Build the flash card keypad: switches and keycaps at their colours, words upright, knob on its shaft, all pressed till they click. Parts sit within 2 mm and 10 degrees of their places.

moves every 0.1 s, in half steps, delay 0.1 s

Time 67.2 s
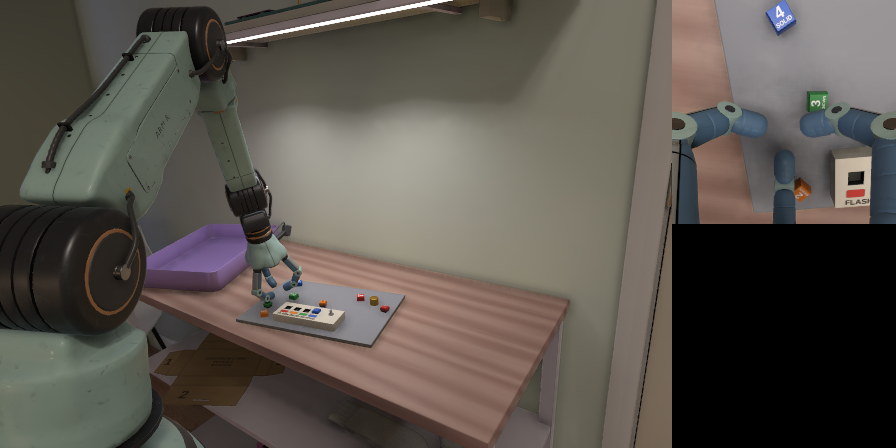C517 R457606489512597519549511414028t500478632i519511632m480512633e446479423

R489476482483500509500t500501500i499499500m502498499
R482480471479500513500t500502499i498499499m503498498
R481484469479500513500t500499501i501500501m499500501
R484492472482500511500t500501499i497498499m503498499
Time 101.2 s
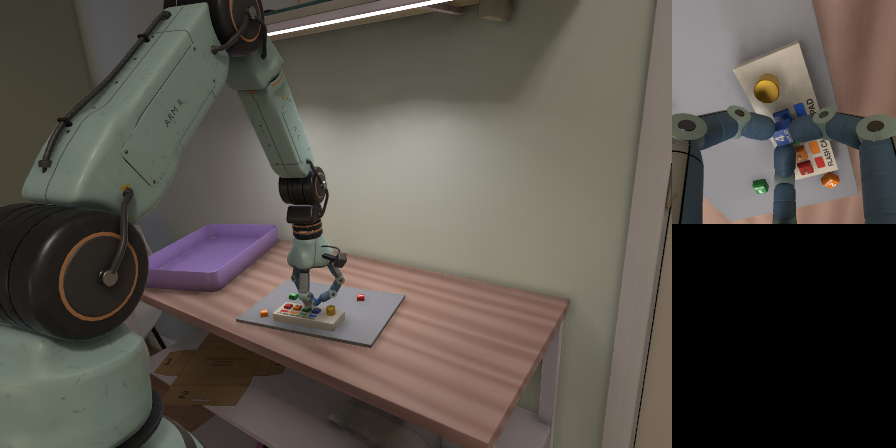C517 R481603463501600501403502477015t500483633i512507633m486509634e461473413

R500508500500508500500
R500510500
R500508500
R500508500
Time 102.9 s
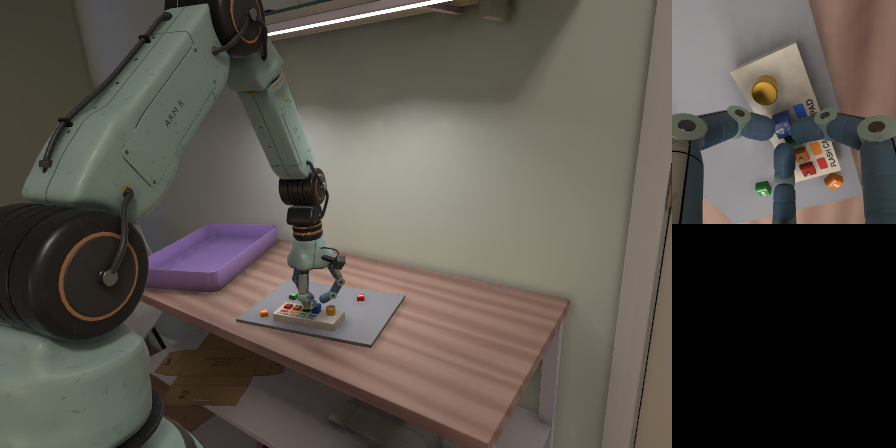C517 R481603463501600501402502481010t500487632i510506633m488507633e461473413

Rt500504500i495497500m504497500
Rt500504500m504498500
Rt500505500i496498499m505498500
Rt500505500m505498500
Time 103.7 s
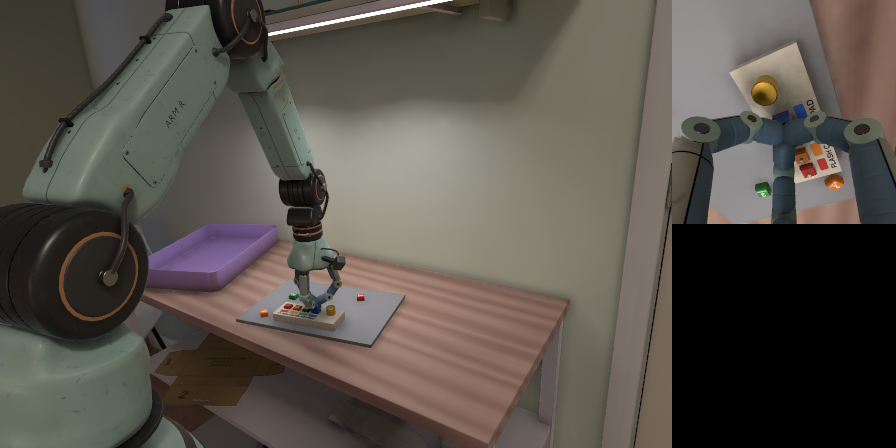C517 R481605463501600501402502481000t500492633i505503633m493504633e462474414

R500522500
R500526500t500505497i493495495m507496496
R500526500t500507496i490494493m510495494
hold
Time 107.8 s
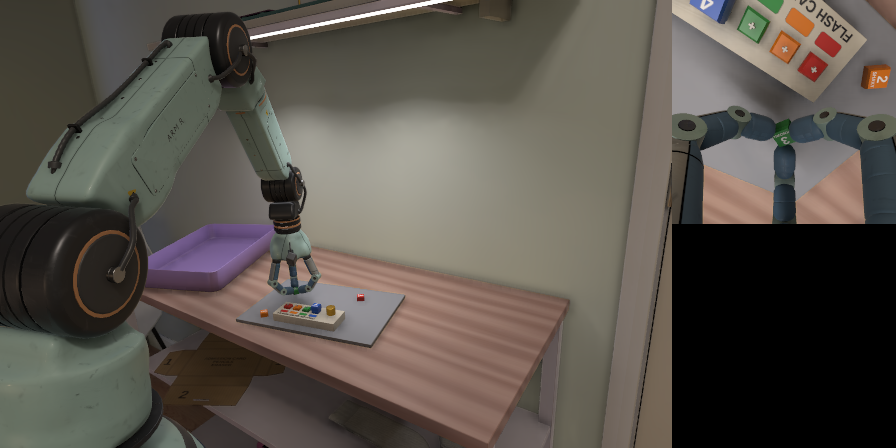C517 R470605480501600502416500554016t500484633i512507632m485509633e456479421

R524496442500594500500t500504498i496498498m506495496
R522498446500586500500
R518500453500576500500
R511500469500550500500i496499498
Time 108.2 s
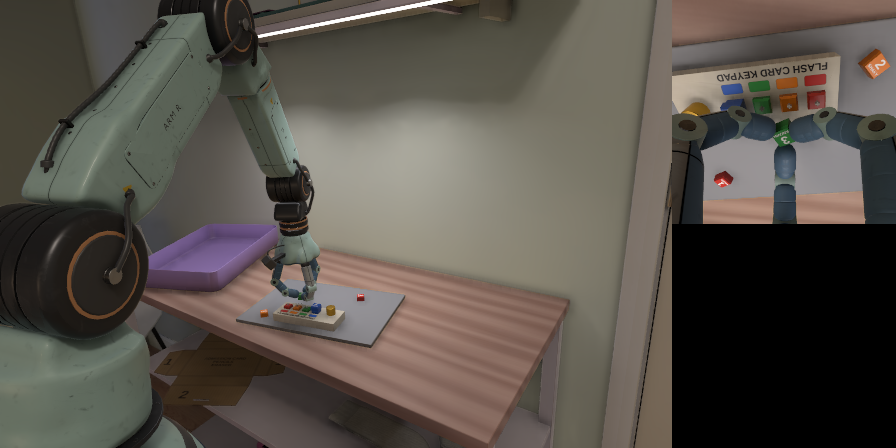C517 R474603468501600502467499595015t500484633i512506632m486509633e458473415

R506500485500526500500
R503500495
R501500498
hold
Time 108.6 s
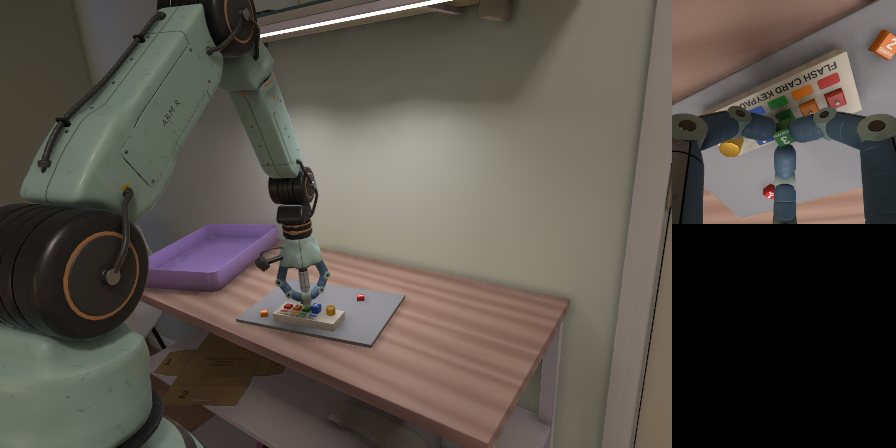C517 R476604465501600502485498599015t500484633i512507632m486509633e459473414

hold
R500502500500502500500
R499506502500506500500
R499508502500508500500
R499510502500508500500
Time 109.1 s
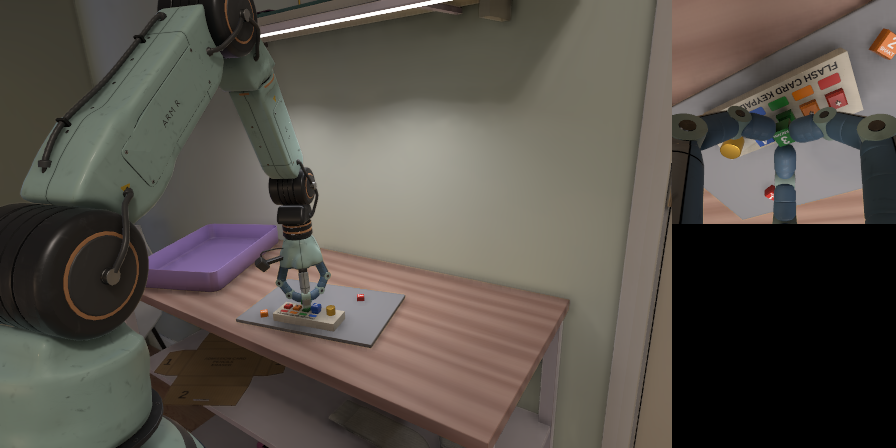C517 R476604465501600502488499599015t500484633i512507632m486509633e459473415

R499510502500506500500
R499508502500504500500
R500506500t500505497i497500499m506494496
R500504500
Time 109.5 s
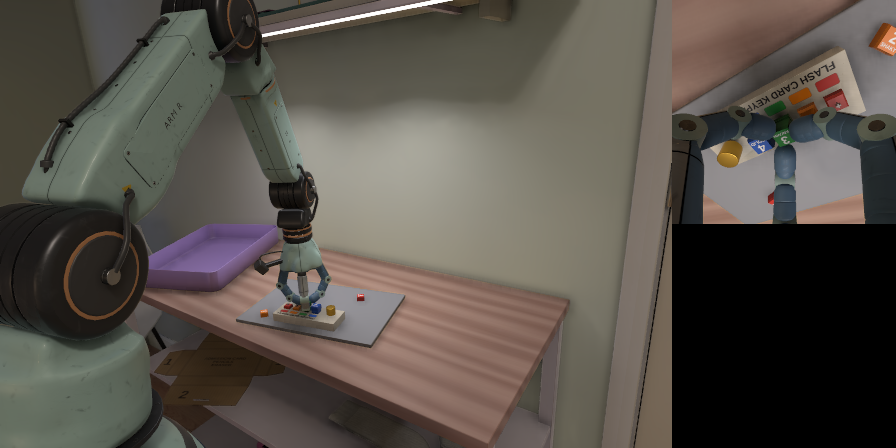C517 R475606465501600501492499600015t500484633i512507632m485509633e459475416

hold
Rt500504498m505495496
Rt500503498i498499499
Rt500502499i499500500m502498498
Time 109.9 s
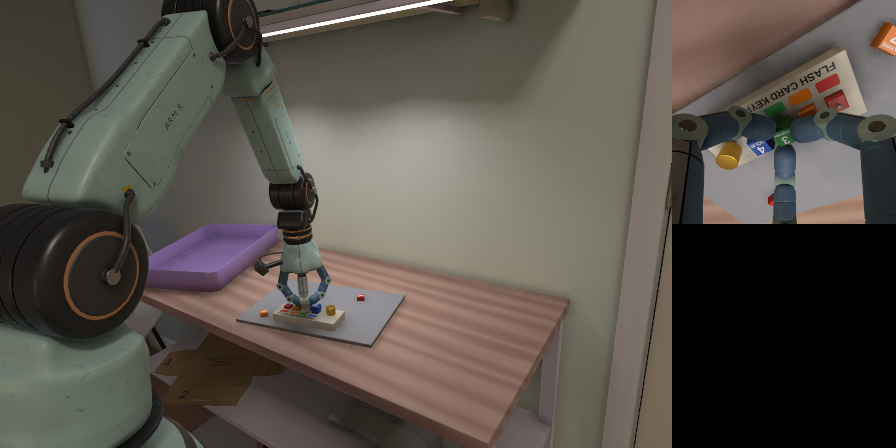C517 R475606465501600502492499600015t500484633i512507632m485509633e459475416

R500502500t500500499i500499500m501500500
Rt500498500i502501500m498501500
R500500500t500496500i503502500m497502500
R500494500i503502500
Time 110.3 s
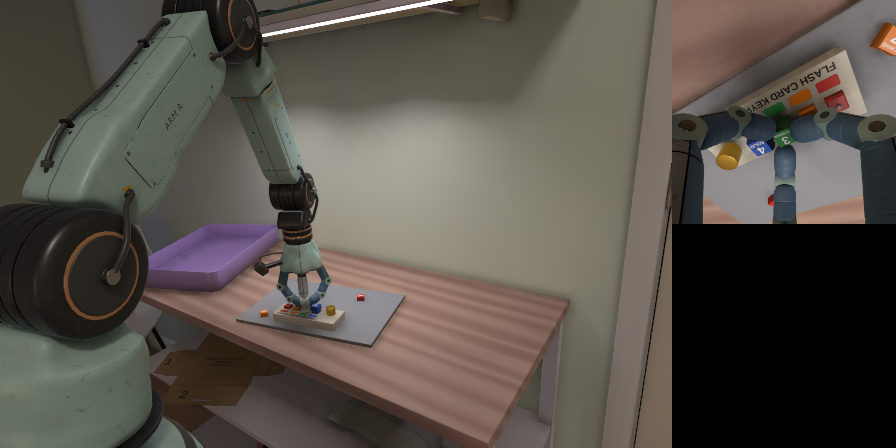C517 R475607465501600501492499600018t500482633i513508632m484510633e459475416

R500484500i503502500m499500500
R500482500t500506499i496497500m504496499
R499486502i496497500
Rt500506500m504497500
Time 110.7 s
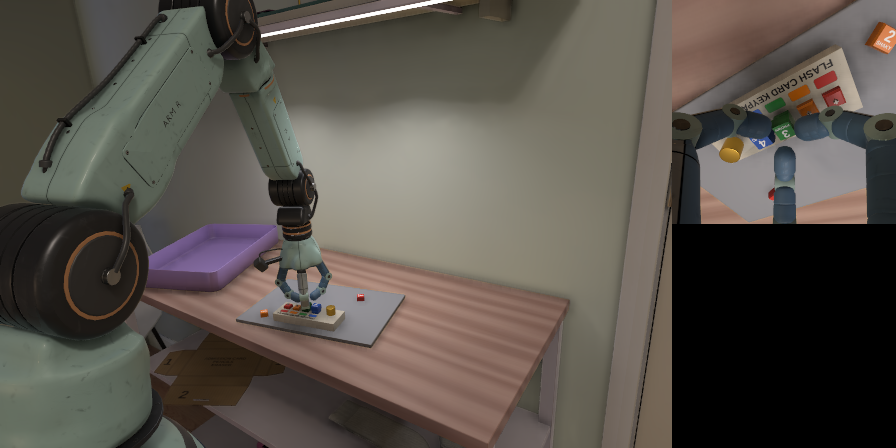C517 R475604465501600502492499600018t500483633i514508633m484509633e459473414

R501498503t500504500i496497500m504498500
Rt500504500i496498500m504498500
R500500500t500504500i496498500m505498500
Rt500504500i495498500m504498500
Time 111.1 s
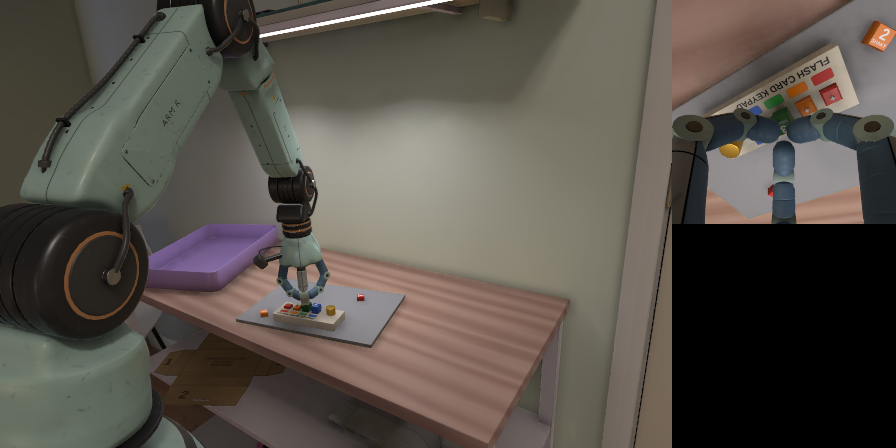C517 R475603466501600501492499600006t500489632i509505633m489506633e459473414

Rt500504500i496498500m504498500
R500502500t500505500i496498500m504497500
R500508500m505497500
R500514500t500502499i497498498m503498498
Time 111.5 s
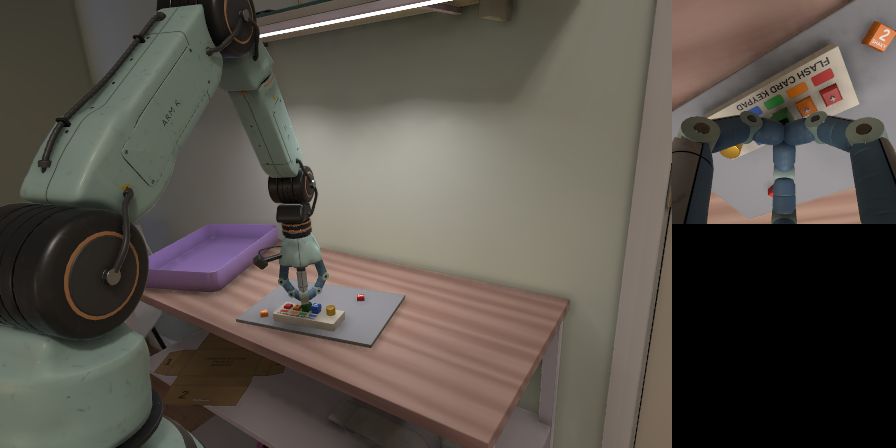C517 R475604465501600502492499600000t500493633i506504634m492505634e459473415

R500518500t500503497i495496496m504497496
R500520500t500504497i494496496m504497496
R501526498t500506497i492495495m507496495
R501526498t500508496i489494493m510495493
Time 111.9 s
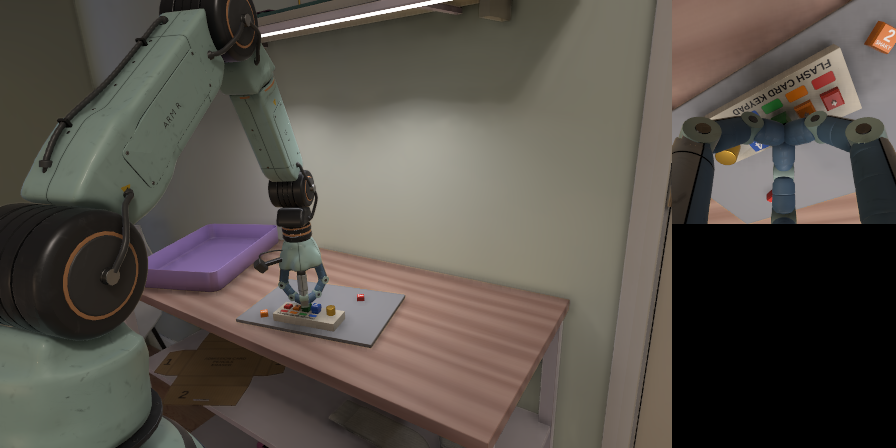C517 R475606466502600502492498600000t500493632i506504632m492504632e459474416

hold
Rm510495494
hold
hold
R500508496
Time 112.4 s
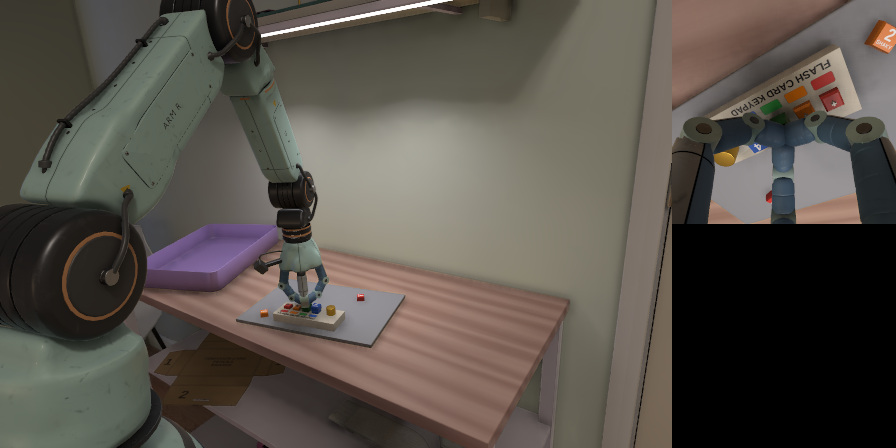C517 R475606466502600502492498600000t500494631i506503632m492504632e459475416

R499494497t500506497
R490490501497498501500t500501498i495497496m505497496
R475490504500496500500t500492499i505502498m496502498
R444492514500490500500t500486501i511507499m490506499
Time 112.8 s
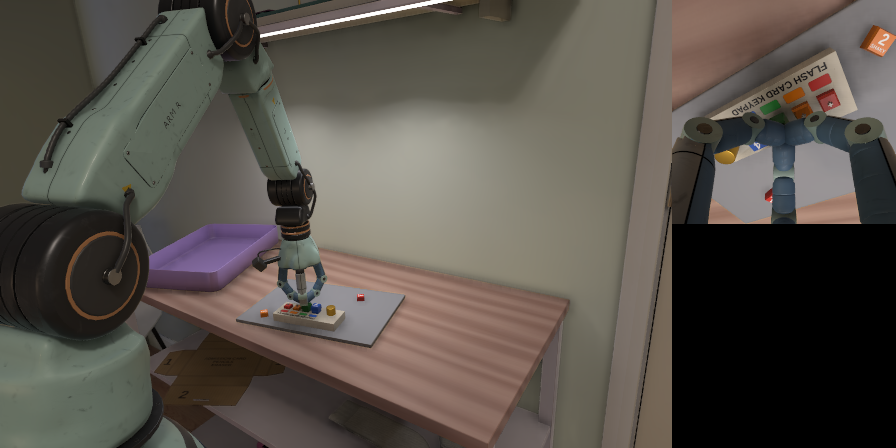C517 R473604466501600501491499600000t500492632i506504632m492504632e458473415

R414496522500484500500t500486502i512507500m489507500
R406504525500484500500t500491501
R417510520500486500500
R449512513500490500500
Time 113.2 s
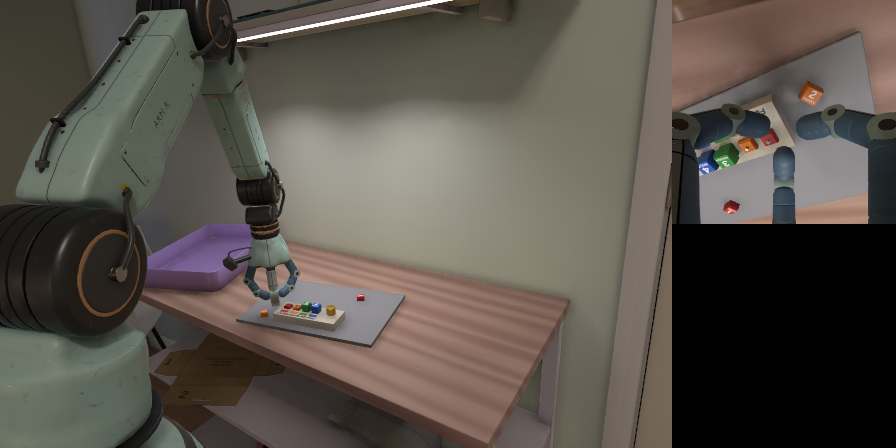C517 R454605471502600501480499598026t500479633i518510632m482510632e448473418

R476514505
hold
hold
hold
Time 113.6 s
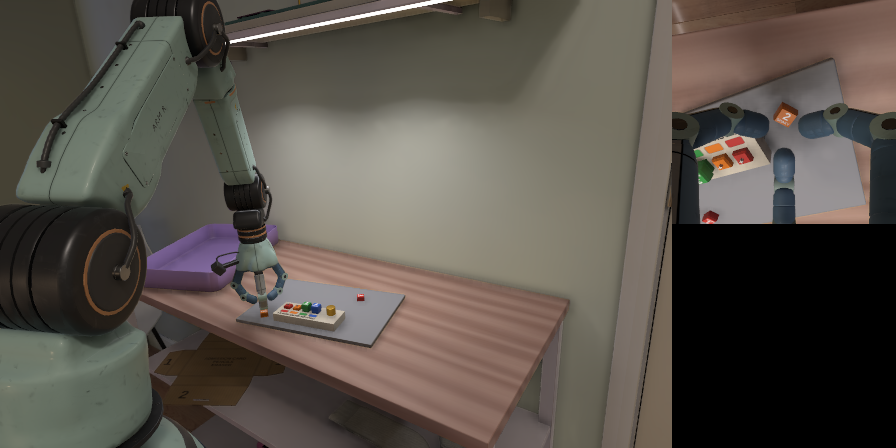C517 R451606471501600501478499598027t500479633i518511632m481511632e447475420

R500510500
R497520501
R496524502
R497524501
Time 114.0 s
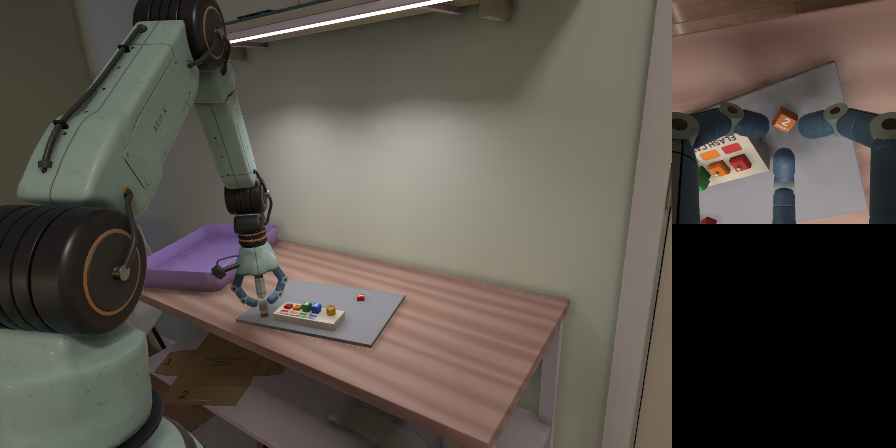C517 R451610472501600501478499598027t500479633i518511632m481511632e447477421

R498518499
R500512500t500506499i496498500m504498500
Rt500506499
R500504500t500505500i496498500
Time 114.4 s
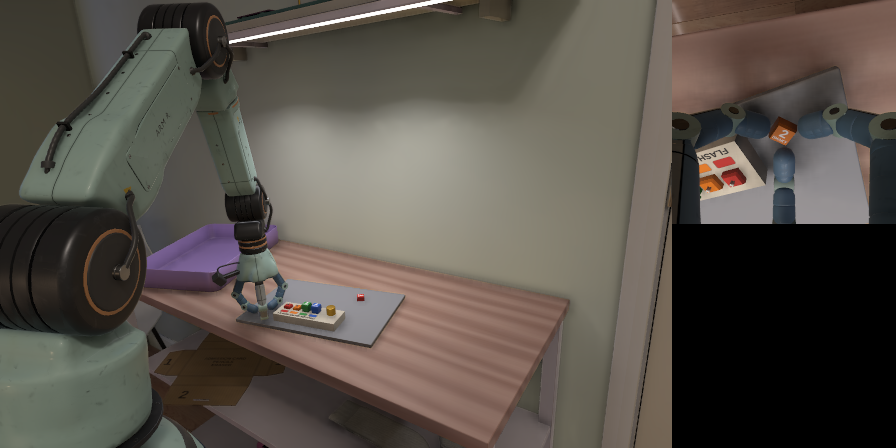C517 R451613472501600501478499598020t500483632i516509632m484510632e447479423

Rt500504500i496497500m504498500
Ri496497500m504498500
Rt500503500i496497500m504498500
Rt500500499i498499498m502499498
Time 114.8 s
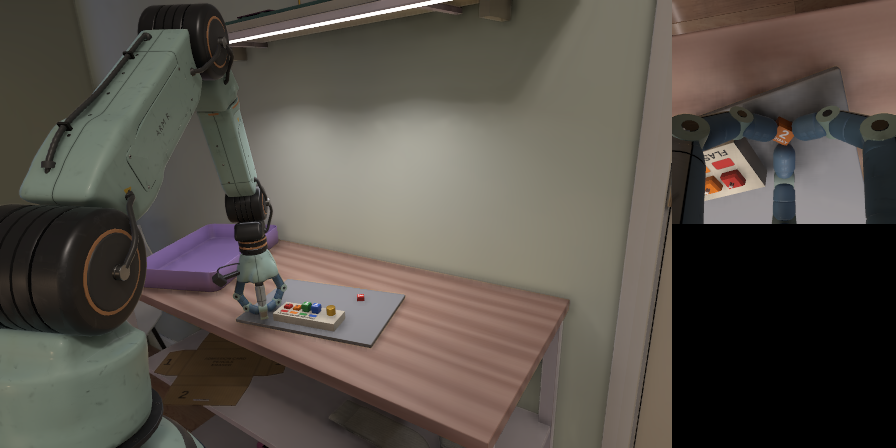C517 R451613472501600502478499598015t500485633i514508634m486508633e447479423

R501500498500502500500t500502498i495498496m504497497
R503496499500508500500m504497496
R507486499500520500500m504498497
R513470498500544500500
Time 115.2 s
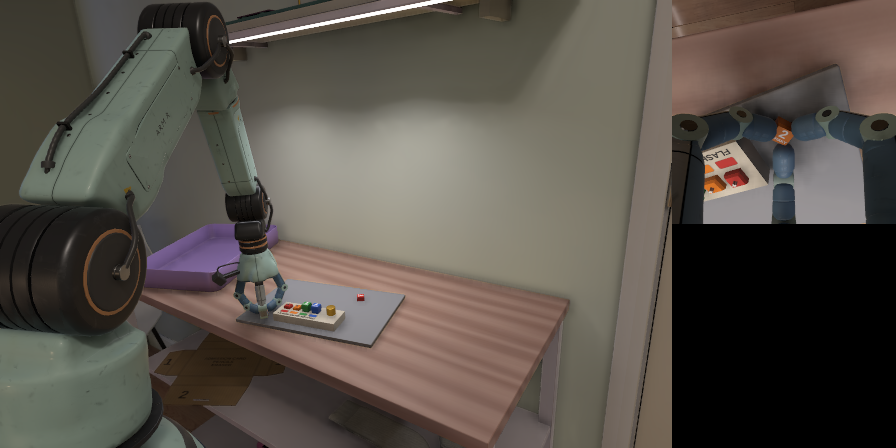C517 R451611472501600501485499599015t500485632i514508633m486508633e447478422

R521460496500570500500t500501499i497499498m503499498
R526462494500586500500
R528474495502594501500t500502498i496498497
R530488496502598501500m504498497
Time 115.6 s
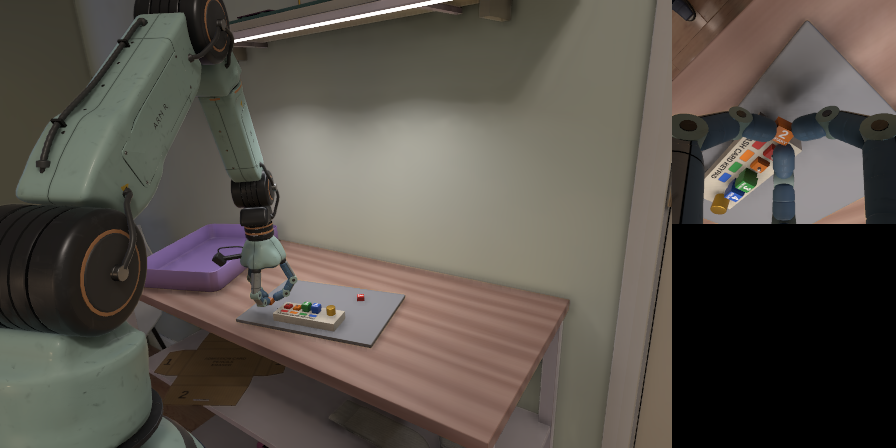C517 R457604470501600501544498590016t500485632i514508633m486508632e450473418

R531498494501598498500i495498497
R529500493501598498500
R528500495500596500500
R528500495502598501500t500502499
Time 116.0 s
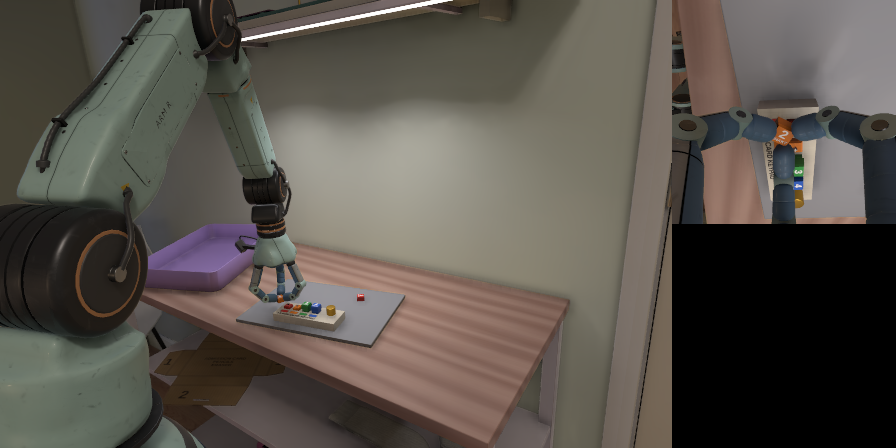C517 R463603469501600501593499537016t500485632i514508633m486508632e453473417

R531500494503598499500
R526500494501590498500
R524500495500580500500
R515500497500554500500
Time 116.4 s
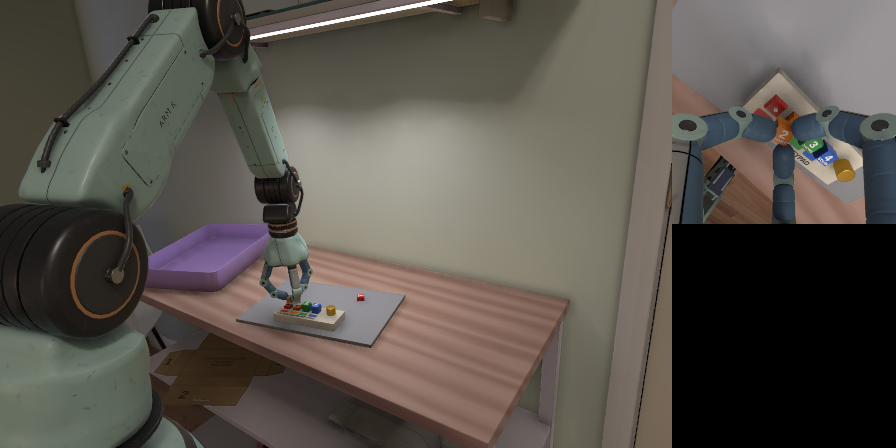C517 R469603468501600501595500470016t500485632i514508633m486508632e456473416

R508500498500530500500
R503500499501512498500
hold
R500500500500500500500
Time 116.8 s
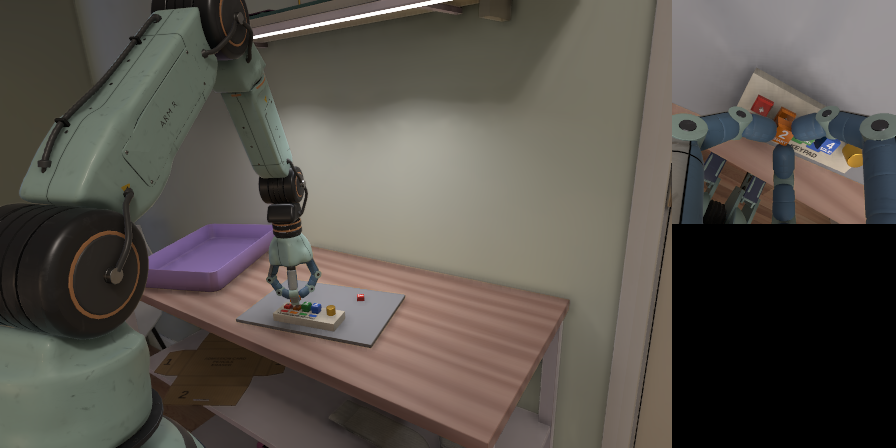C517 R470603468501600502590499457016t500485632i514508633m486508632e456473416

hold
hold
hold
R502504501
R503508499500498500500
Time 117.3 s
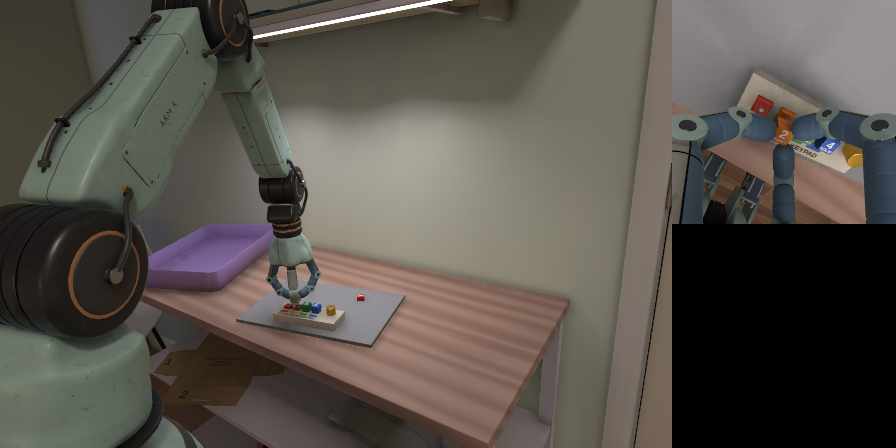C517 R470604468501600502590500457016t500485632i514508633m486508632e456473416

R503510499
R503510499500498500500
R502510501
R500508500
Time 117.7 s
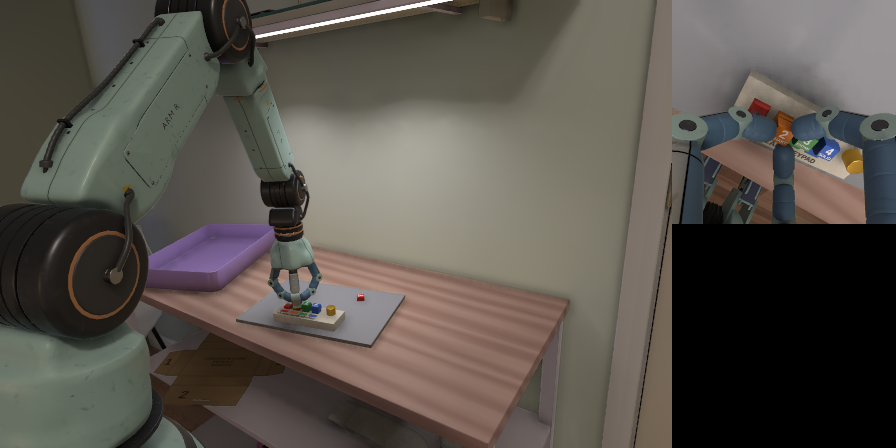C517 R471606468501600502591500458016t500485632i514508633m486508632e457475417

R500504500
R500502500
hold
hold
Ri496498497m504499498
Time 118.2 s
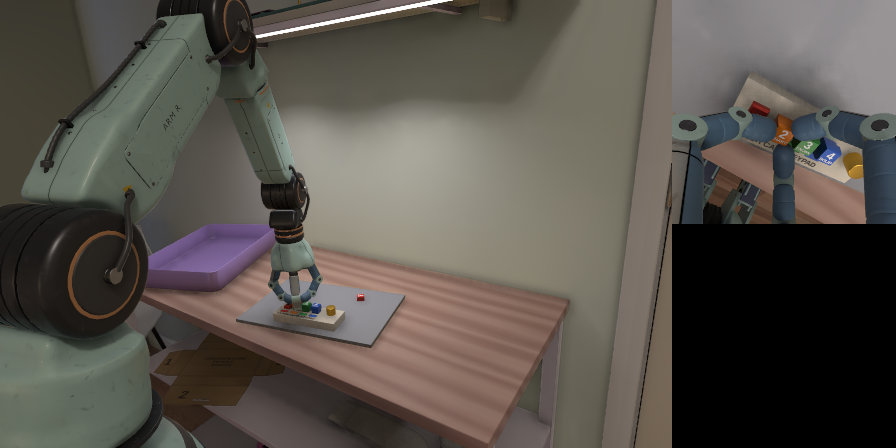C517 R471607468501600502591500458016t500485632i514508633m486508632e457475417

R500502500t500501500i499499499m501500499
R500500500t500499500i501501500m499501500
R500496500t500496500i503502500m497502500
R500490500m497502500
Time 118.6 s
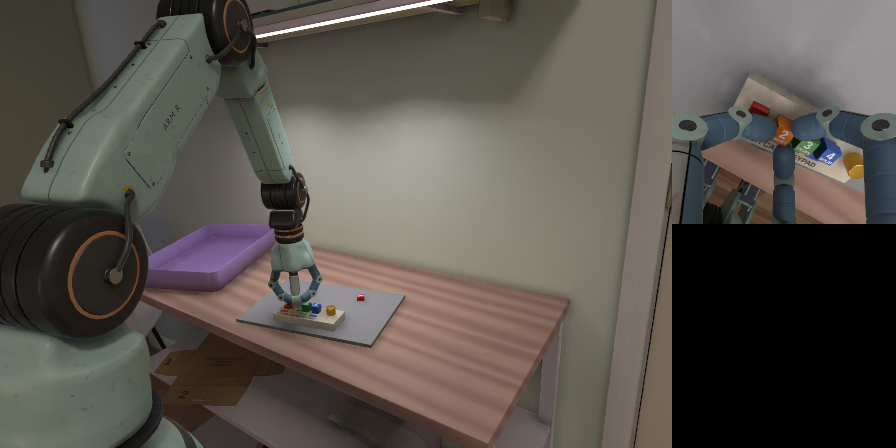C517 R471606468501600502591500458019t500483632i515508633m484509632e457475417

R500484500t500504501i496498500m504498501
R500484500t500505501i496498500m504498501
R499490502
Rt500505500i495498500m505497500
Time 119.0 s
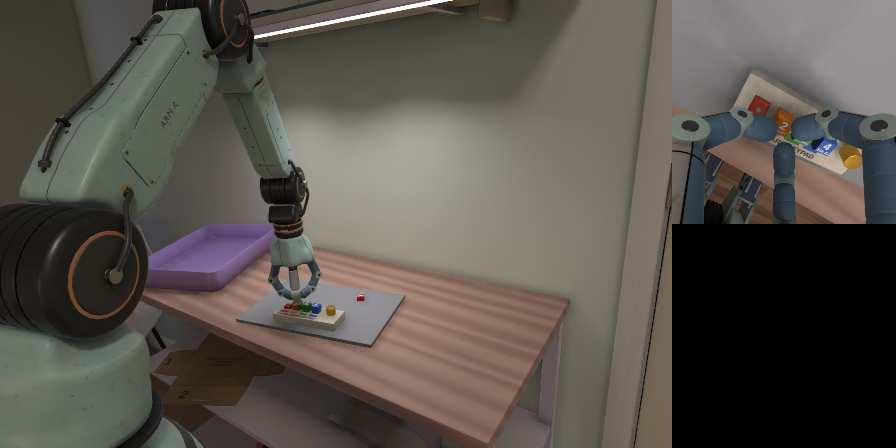C517 R471603468501600502591500458012t500487633i512507633m487508633e456473416

Rt500505500i496498500m505497500
Rt500505500i496498500
Rt500505500i496497500m505497500
Rt500505500i496497500m505497500
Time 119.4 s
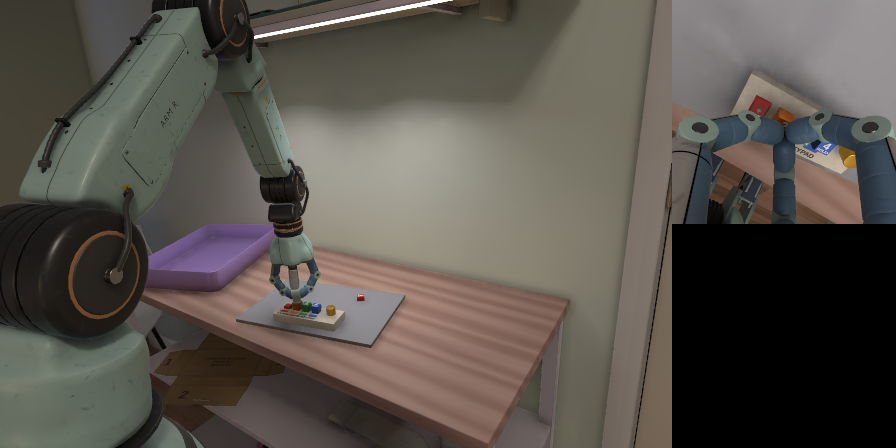C517 R471603468501600502591500458001t500493633i508505633m492505633e456473416

R500506500i496497500
R498512499t500503498i497498498m504498497
R500516500t500504497i495497497m505497496
R500518500t500505497i495497496
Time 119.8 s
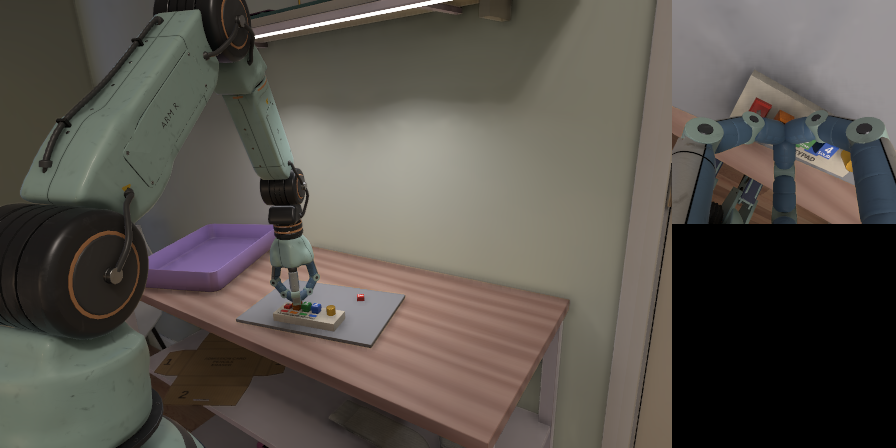C517 R471605468501600502591500458000t500493634i507504634m493504634e457474417

R500524500t500507496i493495495m508495495
R500528500t500509495i490494493m511493493
R500528500
Ri490494493
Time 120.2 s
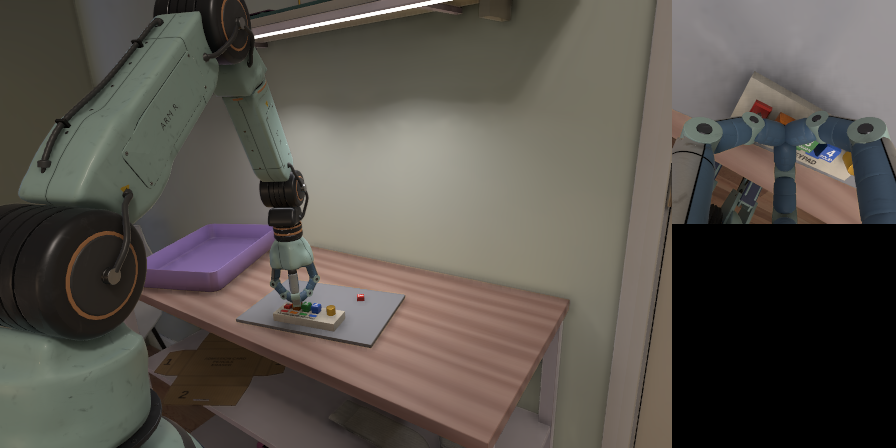C517 R470606468501600502591500458000t500495631i506504632m494504632e457475417

R501524498t500507497m509494495
hold
R501522498
R501508498
R503494499
R510488503499494502500t500501498i496497496m504497497
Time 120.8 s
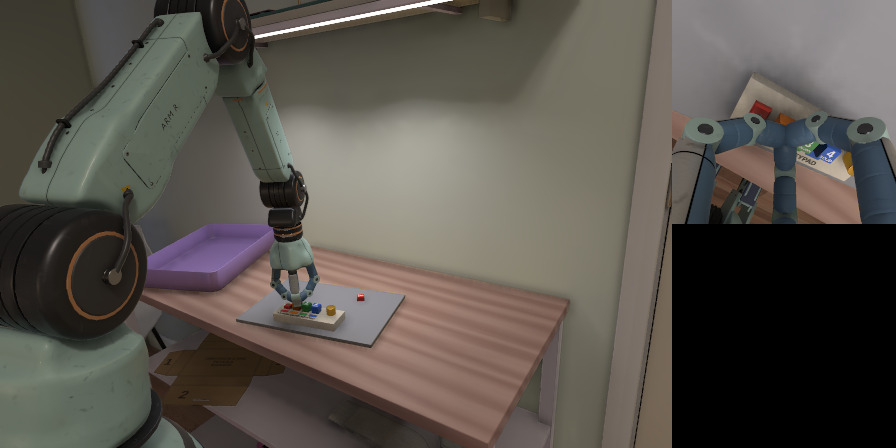C517 R471605468501600502591500458000t500495632i506504633m494504632e457474416

R525486509500482500500t500492499i505502498m495502499
R554488522500460500500t500485501i511506499m488506500
R583492536497438501500t500486502i511507500
R603496545497422501500t500491500m491505501
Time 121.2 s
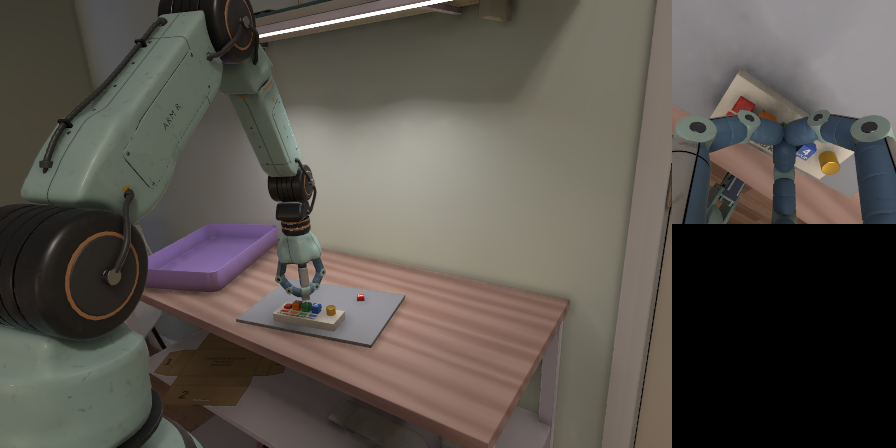C517 R479603472501600502598499479012t500485633i512507631m488507632e461477417

R611500547500416500500t500497499
R601510541500426500500
R579518531501440498500
R547520518501462498500
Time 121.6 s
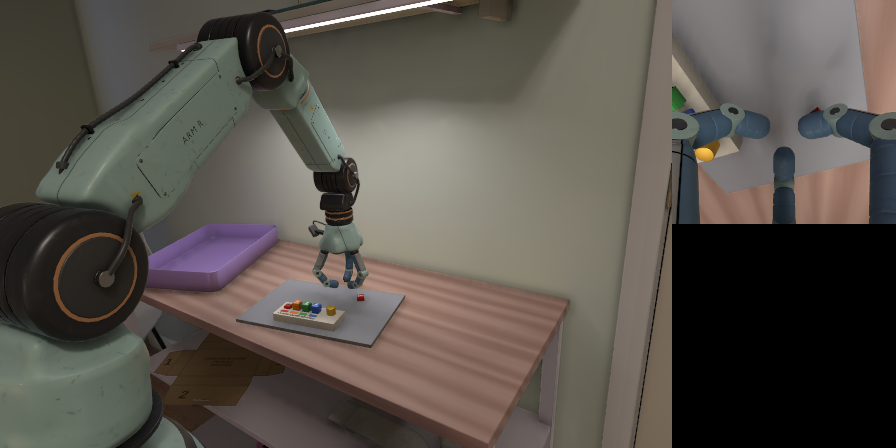C517 R503604481501600501592499539026t500479632i518511632m482511633e471489420

R518516508501484498500
R503510502
hold
hold
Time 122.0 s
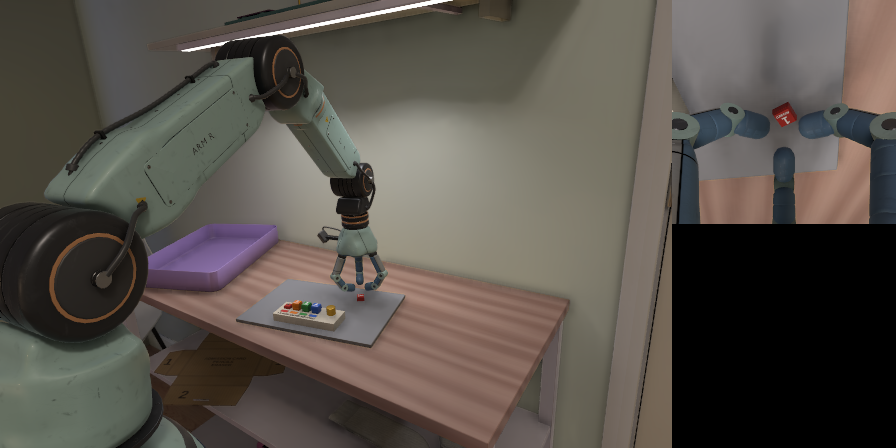C517 R505606483501600501589498545026t500479632i518511632m482511633e473492421

hold
R500510500
R499518502
R501524503
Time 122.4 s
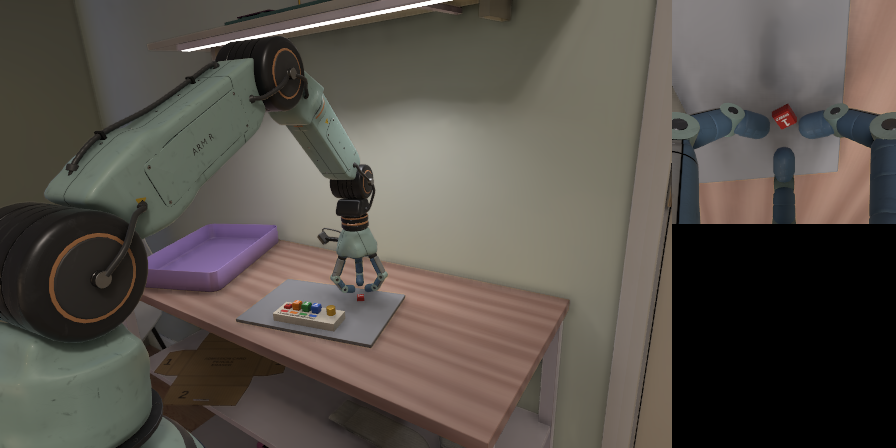C517 R505609483501600501589498545026t500479632i518511632m482511633e473493422

R502522501
R500516500
R498512499t500505500i496497500m504497500
hold
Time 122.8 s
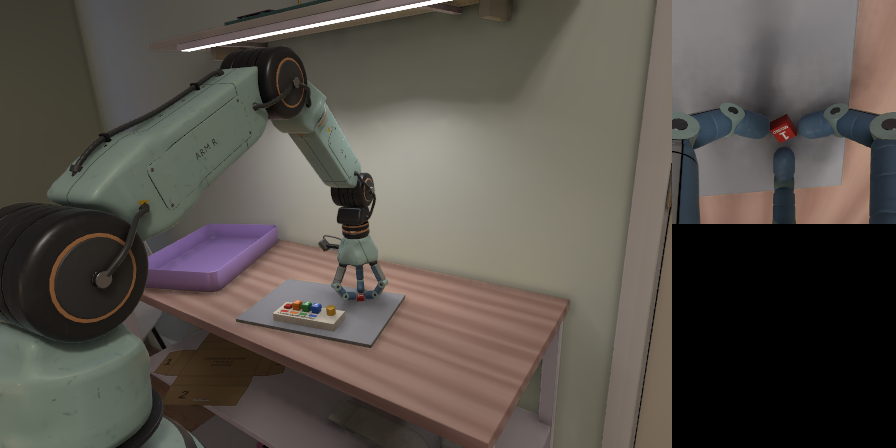C517 R505612483501600501589498545025t500480632i518510632m482510633e473495423

R500504500t500505500m504498500
Rt500504500i496498500m505498500
Rt500498500i496498500m501500500
Rt500499500i499500500
